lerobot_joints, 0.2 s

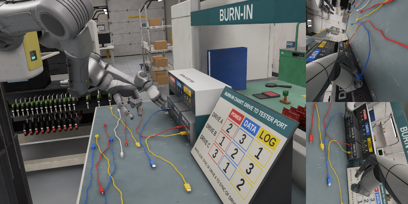R joints 78 66 -126 138 -6 -73 78, 511 -249 208, 34 -46 -82, 80 60 0, 11, tips 15 31 134, 16 70 135, 7 47 80, -11 43 71. L joints 37 47 -62 59 -44 30 43, 716 274 48, 61 -3 -79, 2 100 -2, 3, tips 16 -37 134, 17 -63 135, 7 -49 67, -11 -47 60. Torso joints 906. Base. Camera 458 -1195 523, 12 95 -28, 99 -15 -7
{"right_j1.pos": 77.7, "right_j2.pos": 66.1, "right_j3.pos": -125.6, "right_j4.pos": 138.0, "right_j5.pos": -5.6, "right_j6.pos": -73.5, "right_j7.pos": 77.5, "right_grip.pos": 11, "right_thumb_x.pos": 15.3, "right_thumb_y.pos": 31.1, "right_thumb_z.pos": 134.4, "right_index_x.pos": 16.4, "right_index_y.pos": 70.1, "right_index_z.pos": 135.3, "right_middle_x.pos": 6.9, "right_middle_y.pos": 47.1, "right_middle_z.pos": 79.7, "right_ring_x.pos": -10.8, "right_ring_y.pos": 43.5, "right_ring_z.pos": 71.1, "left_j1.pos": 37.4, "left_j2.pos": 47.1, "left_j3.pos": -61.5, "left_j4.pos": 58.6, "left_j5.pos": -44.3, "left_j6.pos": 30.1, "left_j7.pos": 43.1, "left_grip.pos": 3, "left_thumb_x.pos": 16.2, "left_thumb_y.pos": -36.5, "left_thumb_z.pos": 134.4, "left_index_x.pos": 17.0, "left_index_y.pos": -63.4, "left_index_z.pos": 135.2, "left_middle_x.pos": 7.0, "left_middle_y.pos": -48.6, "left_middle_z.pos": 67.4, "left_ring_x.pos": -10.7, "left_ring_y.pos": -47.2, "left_ring_z.pos": 60.0, "t1.pos": 906.0, "forward.pos": 0.0, "left.pos": 0.0, "turn_left.pos": 0.0}

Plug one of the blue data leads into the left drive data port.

{"right_j1.pos": 77.7, "right_j2.pos": 66.1, "right_j3.pos": -125.6, "right_j4.pos": 137.9, "right_j5.pos": -5.5, "right_j6.pos": -73.3, "right_j7.pos": 77.5, "right_grip.pos": 11, "right_thumb_x.pos": 15.2, "right_thumb_y.pos": 30.9, "right_thumb_z.pos": 134.5, "right_index_x.pos": 16.2, "right_index_y.pos": 69.9, "right_index_z.pos": 135.3, "right_middle_x.pos": 6.0, "right_middle_y.pos": 47.2, "right_middle_z.pos": 80.1, "right_ring_x.pos": -10.8, "right_ring_y.pos": 43.5, "right_ring_z.pos": 71.2, "left_j1.pos": 37.8, "left_j2.pos": 46.6, "left_j3.pos": -61.5, "left_j4.pos": 57.6, "left_j5.pos": -44.1, "left_j6.pos": 30.5, "left_j7.pos": 42.8, "left_grip.pos": 0, "left_thumb_x.pos": 21.2, "left_thumb_y.pos": -51.5, "left_thumb_z.pos": 129.4, "left_index_x.pos": 20.0, "left_index_y.pos": -47.4, "left_index_z.pos": 129.2, "left_middle_x.pos": 6.9, "left_middle_y.pos": -48.2, "left_middle_z.pos": 67.9, "left_ring_x.pos": -10.7, "left_ring_y.pos": -46.5, "left_ring_z.pos": 59.9, "t1.pos": 906.0, "forward.pos": 0.0, "left.pos": 0.0, "turn_left.pos": 0.0}
